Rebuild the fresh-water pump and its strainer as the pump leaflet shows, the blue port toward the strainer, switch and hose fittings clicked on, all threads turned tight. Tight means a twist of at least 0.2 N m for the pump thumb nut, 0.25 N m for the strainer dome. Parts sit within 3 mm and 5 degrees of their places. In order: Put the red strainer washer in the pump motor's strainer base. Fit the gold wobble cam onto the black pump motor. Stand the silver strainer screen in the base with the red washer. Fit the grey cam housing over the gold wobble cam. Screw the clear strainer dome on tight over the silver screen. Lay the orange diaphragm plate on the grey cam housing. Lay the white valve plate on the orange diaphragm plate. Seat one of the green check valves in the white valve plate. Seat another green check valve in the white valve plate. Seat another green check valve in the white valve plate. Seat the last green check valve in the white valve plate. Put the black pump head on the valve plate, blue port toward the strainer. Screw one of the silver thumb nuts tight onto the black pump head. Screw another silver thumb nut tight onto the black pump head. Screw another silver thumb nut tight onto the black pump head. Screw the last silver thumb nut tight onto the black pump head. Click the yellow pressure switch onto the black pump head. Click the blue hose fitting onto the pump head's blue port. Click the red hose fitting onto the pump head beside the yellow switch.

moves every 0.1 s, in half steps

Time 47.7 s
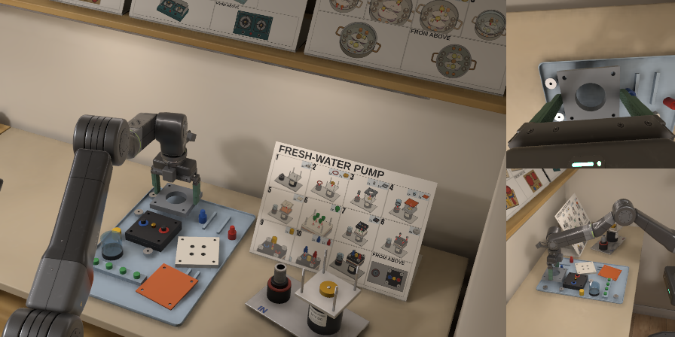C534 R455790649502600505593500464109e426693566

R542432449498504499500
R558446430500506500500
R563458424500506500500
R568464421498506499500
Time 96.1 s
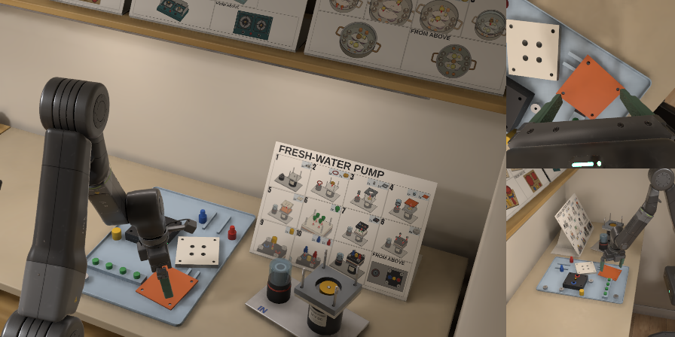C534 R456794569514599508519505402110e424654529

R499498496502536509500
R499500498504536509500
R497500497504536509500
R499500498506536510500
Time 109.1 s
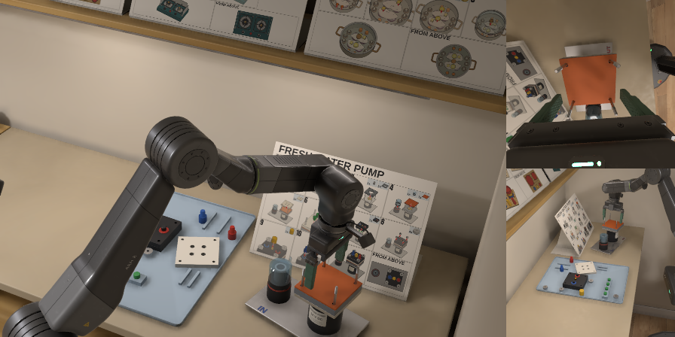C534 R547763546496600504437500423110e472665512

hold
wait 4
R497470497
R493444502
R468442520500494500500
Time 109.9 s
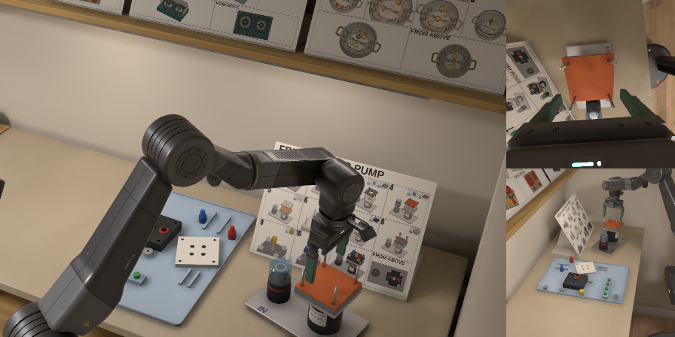C534 R547758546496600504437501423110e470663511

R439460544498486499500
R420478560497480497500
R415496564497478497500
R413510564496478499500
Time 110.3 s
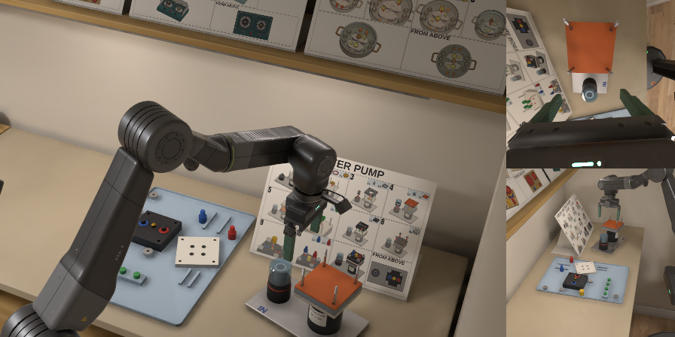C534 R532753557497600501447500415110e460658514

R413520562498478499500
R416532561499478498500
R420540560499480498500
R421546558499480498500
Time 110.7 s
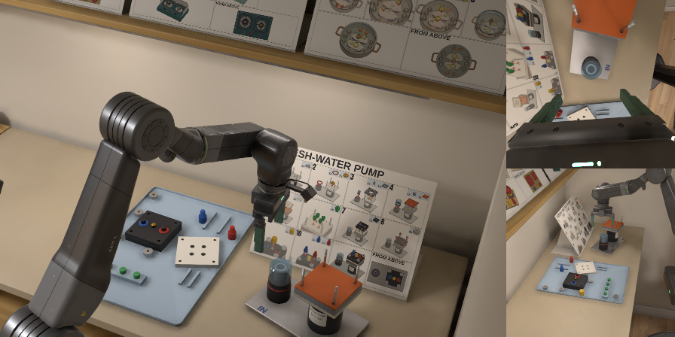C534 R515759571499600499462499408110e452657520

R423550556499478498500
R423552556499478498500
R423552558499478498500
R423552558499480498500
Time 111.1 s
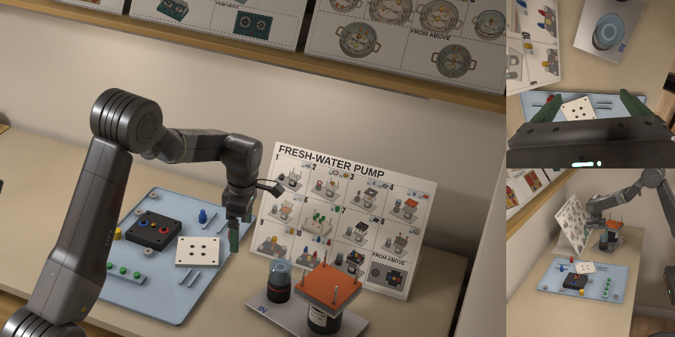C534 R498771584501600497477498403110e445660529

R423552556499480498500
R423550556501478498500
R425550557501478496500
R431552552499480496500
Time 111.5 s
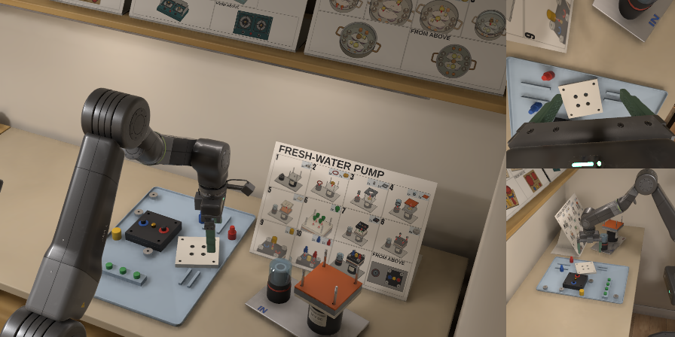C534 R482782596504600497493497400110e439665539

R441554544499482498500
R462546527
R482532512502496501500
R493516502
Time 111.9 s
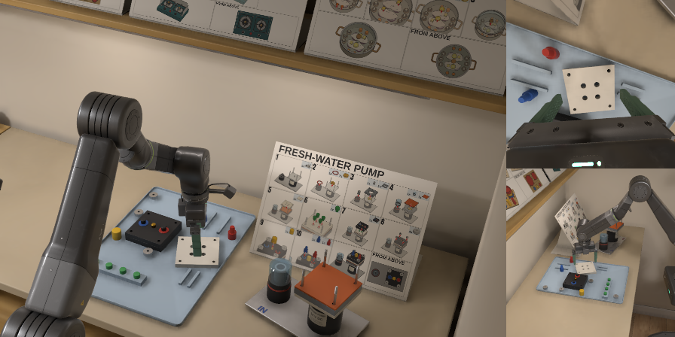C534 R473792603505600496501496400110e435671547

hold
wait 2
R501498498
hold
R502498499
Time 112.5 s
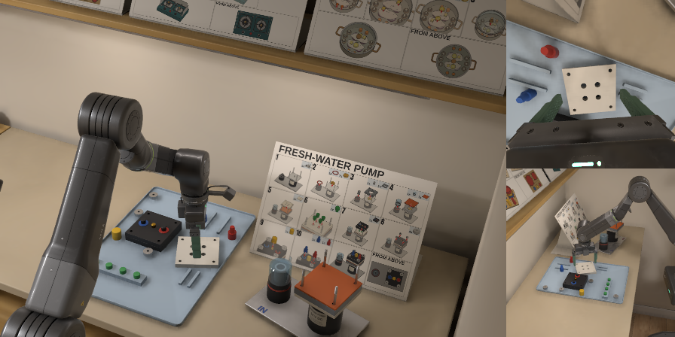C534 R473793603505600497501497400110e435671547

hold
hold
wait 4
R499512498
R499524498
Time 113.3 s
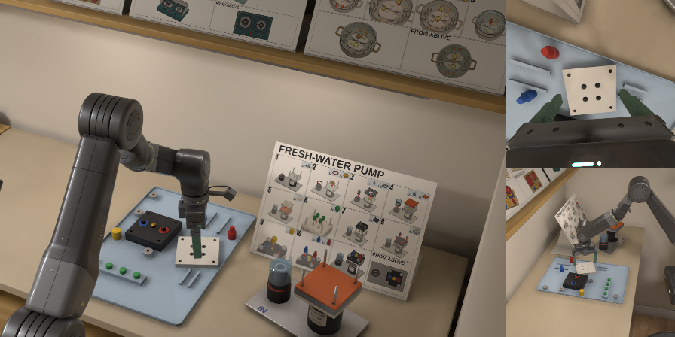C534 R474794603505600497501497400110e435672548

R499524498
R499518498
R499512496
R499506496
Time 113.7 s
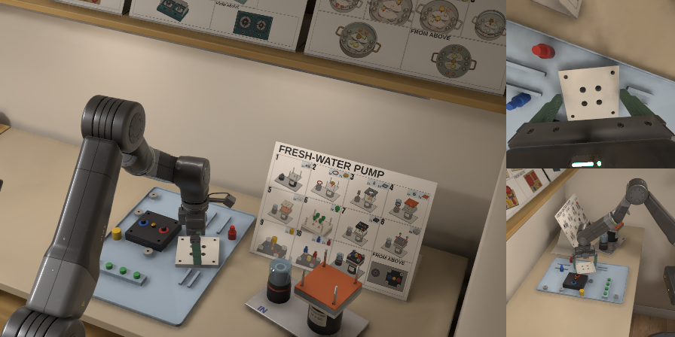C534 R473799603505600497501497400110e436674550

R500502494
R500502494502500499500
R500500494504500499500
R499500496504500499500
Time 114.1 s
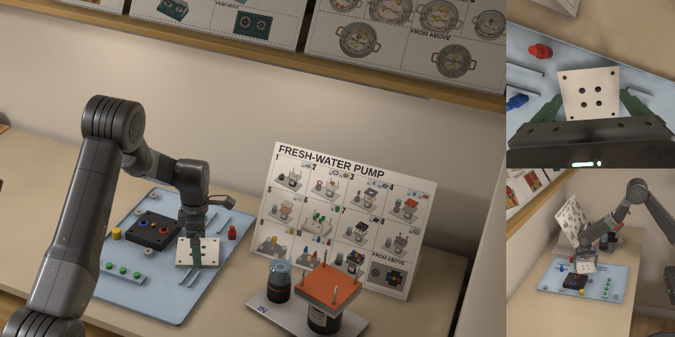C534 R473799602505600498501498400110e436673549

R499502496504500501500
hold
R499502496
hold
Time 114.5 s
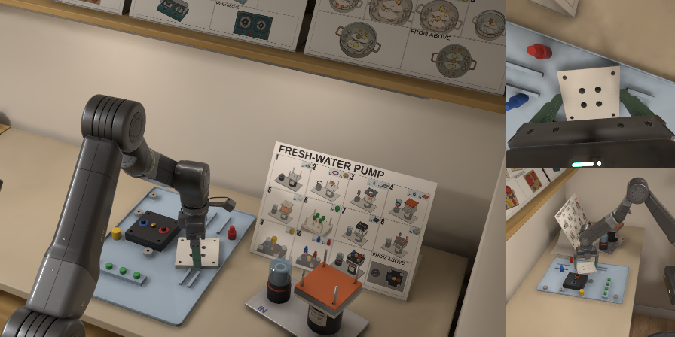C534 R473800602505600500501500400110e436673549

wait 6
R499498498500500500490
R499498498500500500490
R498498499501500498490
hold
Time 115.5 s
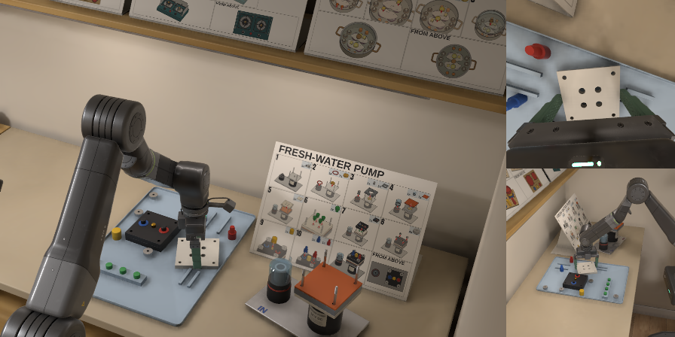C534 R473800602505600500501500400110e436673549

hold
hold
R501494498
R499482498
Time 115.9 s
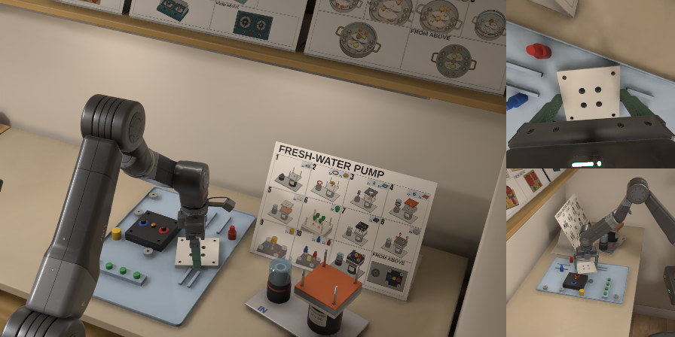C534 R473799602506600500501500400110e436673549

R506462491500502500500
R522442479500506500500
R542430468500510500500
R557430455500516500500
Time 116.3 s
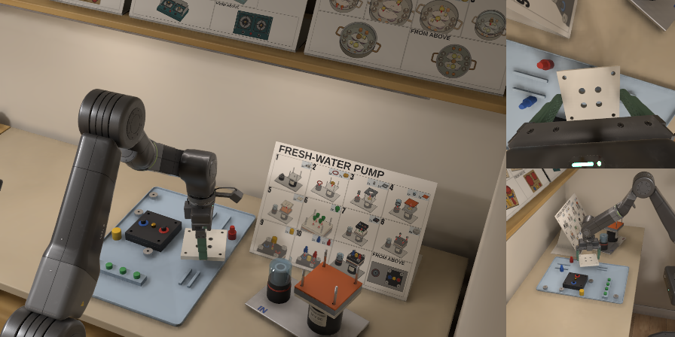C534 R480787597505600500496500400110e437667542

R568434447500520500500
R568436445500520500500
R568436445500520500500
R568436445500520500500
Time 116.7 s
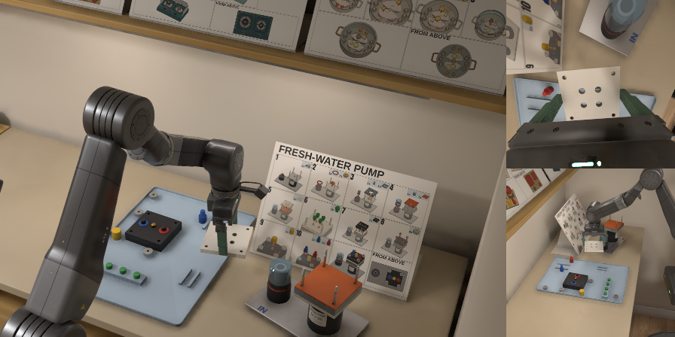C534 R495774585505600499481500402110e442660531

R569438444500520500500
R569438444498520499500
R568438445498520499500
R568440445500518500500
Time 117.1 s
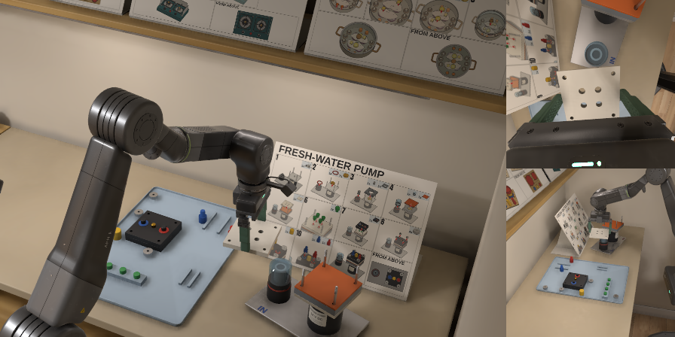C534 R510761574504600498466500406110e447656522

R571442442500518500500
R574448439500520500500
R576460439500520500500
R578472438499520498500
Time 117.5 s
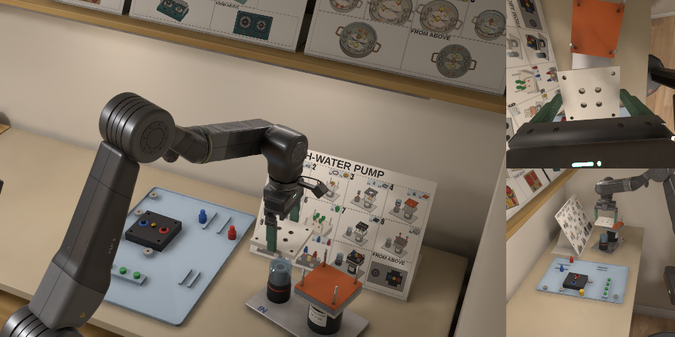C534 R526751561504600498453500412110e453655515

R581482434499520498500
R582486433500520500500
R579492436500520500500
R572500440500518500500
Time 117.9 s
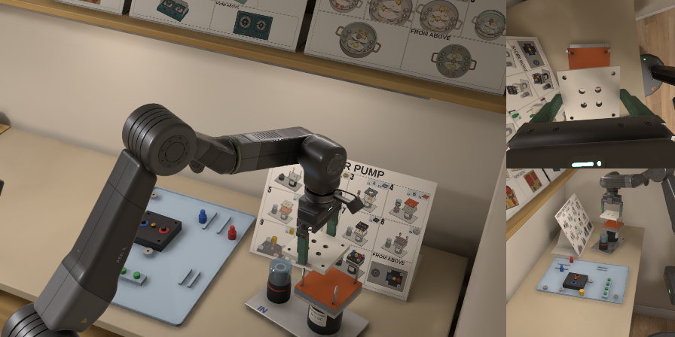C534 R544749547503600497440499420110e463658511

R555508455501514498500
R532516471
R511516488
hold
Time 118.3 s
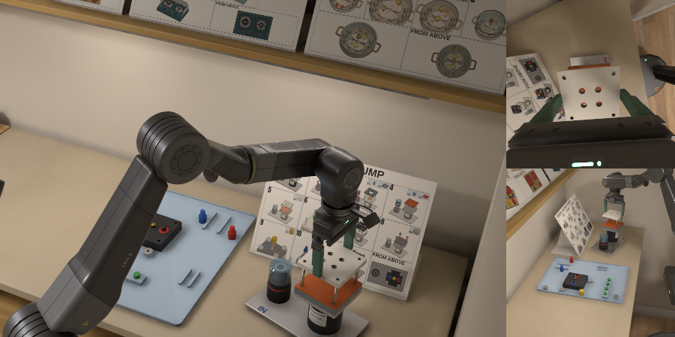C534 R551753542503600497437500423110e469661510

hold
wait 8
R496498499
R496504499
R497508497
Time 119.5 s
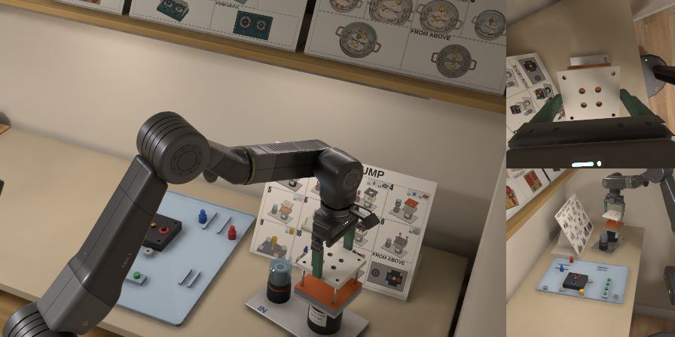C534 R551754543504600497437500422110e469662510

R499510498
R499508498
R496508499
R496504499
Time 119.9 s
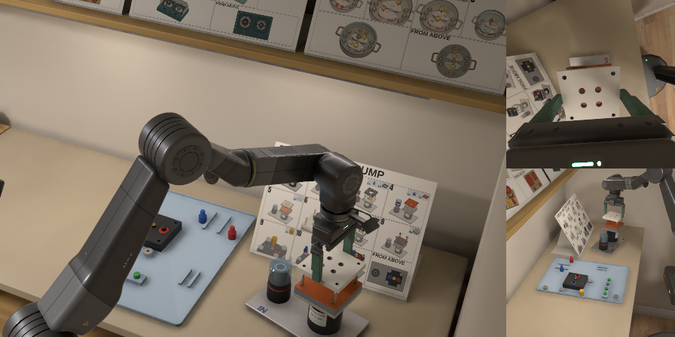C534 R551756542504600497437500423110e469662511

hold
R499498498
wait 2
R496514499
R496530499
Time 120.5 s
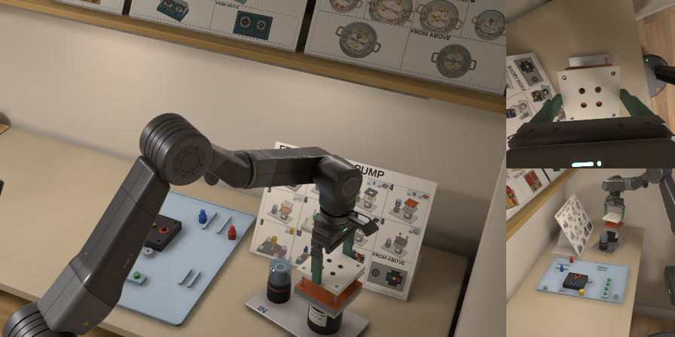C534 R551759542504600497437500423110e470663511

R498542499
R499542498
R497534497
R497520497500500500510
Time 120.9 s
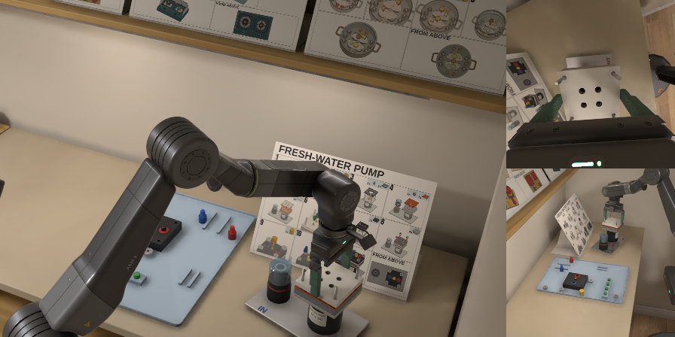C534 R551767542504600497437500423110e472665513

R496508499
hold
R496496501
R493494502
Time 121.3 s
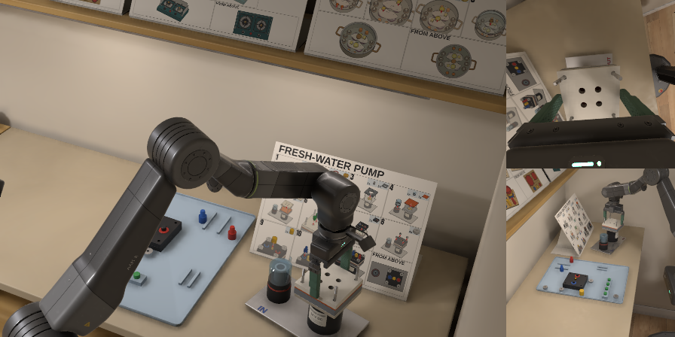C534 R551768543503600497437500423110e473666513

R491494504
R491494504
R491494504
R493492502
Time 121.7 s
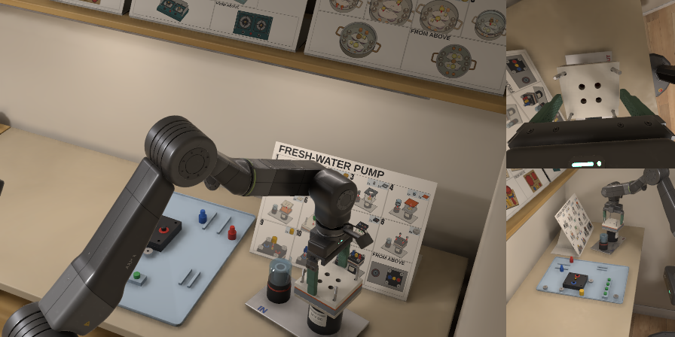C534 R549767544503600497437500422110e472665513

R493492502
R493492504
R493488502
R496480499
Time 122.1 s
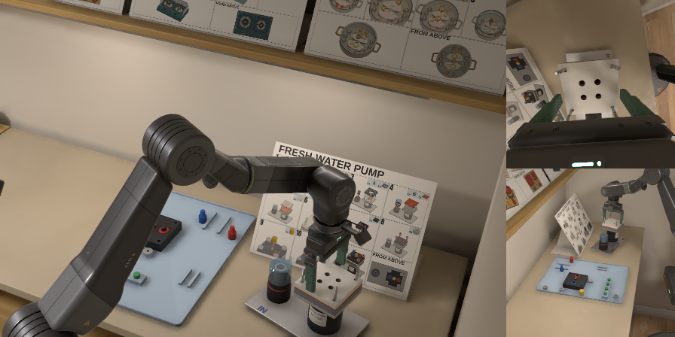C534 R548765545503600497437500422110e471664513

R496472499
R496470499
R498480499
hold
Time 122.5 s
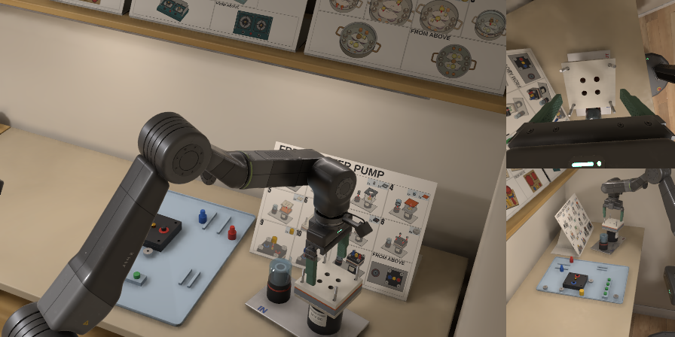C534 R548760545503600497437500422110e469663512

hold
hold
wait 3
R497482497
R492466500500500500460
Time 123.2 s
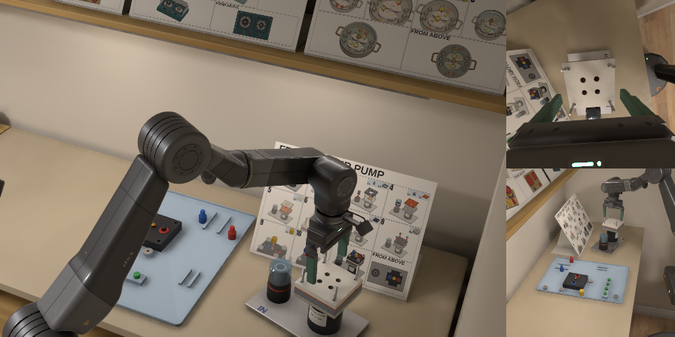C534 R548758544503600497437500422110e469663512

R465458507500496500460
R436462516500490500460
R411476522500484500500
R400494527502482501460
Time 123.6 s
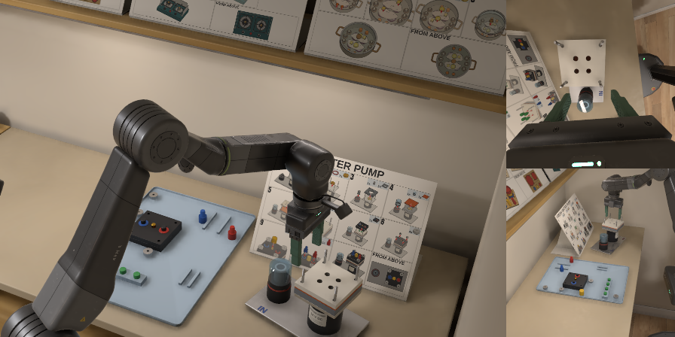C534 R534752549504600497444500417070e459656510

R395504528501480502460
R396508526499480502460
R398514527499482502461
R398522527501482502500
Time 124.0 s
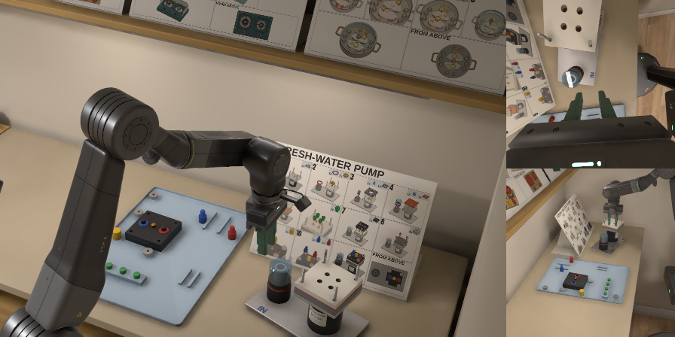C534 R512755555503600498456500410030e447650509

R400530526501482502500
R402536526502480501500
R402538526502480501500
R402538526501482502500
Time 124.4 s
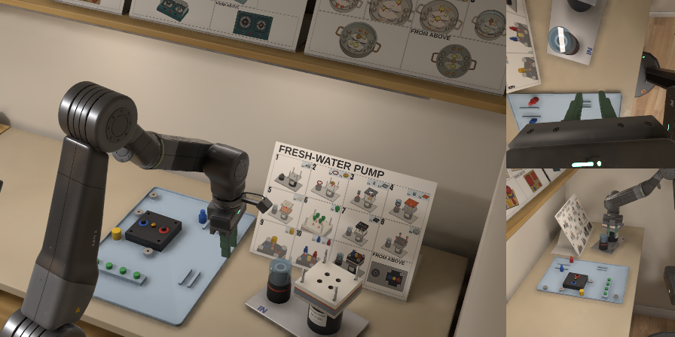C534 R491763561503600499470500405030e438647510

R402538526501482502500
R405538525501482502500
R405538525499482502500
R405540525499482502500
